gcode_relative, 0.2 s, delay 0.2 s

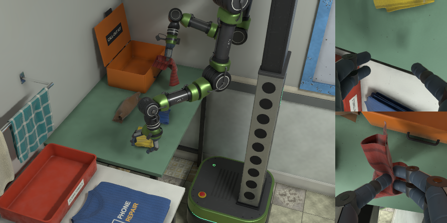R 460 -89 208, 17 0 -99, 31 -95 6, 0, tips 0 -7 143, 12 10 145, -12 9 145. L 364 510 92, 46 0 -89, -89 0 -46, 59, tips 0 38 145, 12 -37 147, -12 -38 147. Base. Camera -241 1843 1401, 27 -75 -60, -94 -35 1

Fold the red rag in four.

T1 G91 G1 X-0.2 Y-7.5 Z-0.6 A-2.4 B-0.8 C2.0 S0.0
T2 G91 G1 X0.0 Y0.0 Z0.0 A0.0 B0.0 C0.0 S59.1
